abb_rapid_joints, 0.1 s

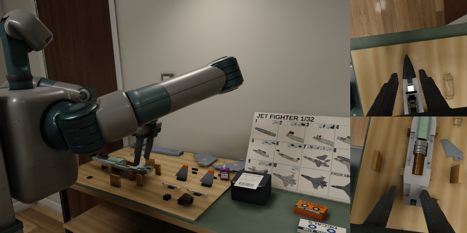R joints 107 33 -111 125 -85 54 -1, 476 -41 911, 0 32 -95, 100 0 0, 51. L joints 111 56 -115 124 -86 81 -24, 495 307 915, 0 6 -100, 100 1 0, 43. Torso joints 646. Base. Camera -350 -816 1315, 80 57 -20, 57 -82 -6
T_ROB_R: MoveAbsJ [106.5,32.7,-111.1,125.3,-85.4,53.9,-0.9], vmax, fine, tool0;
T_ROB_R: g_MoveTo 50.7;
T_ROB_L: MoveAbsJ [111.2,55.6,-114.9,124.1,-85.8,80.5,-23.8], vmax, fine, tool0;
T_ROB_L: g_MoveTo 42.8;
Set_torso [646.3];
Set_base [0.0,0.0,0.0];

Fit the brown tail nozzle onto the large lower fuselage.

T_ROB_R: MoveAbsJ [108.3,39.0,-114.2,130.2,-86.6,57.5,-2.6], vmax, fine, tool0;
T_ROB_L: MoveAbsJ [111.2,55.5,-114.9,124.0,-85.7,80.6,-23.8], vmax, fine, tool0;
Set_base [0.0,-0.1,0.0];
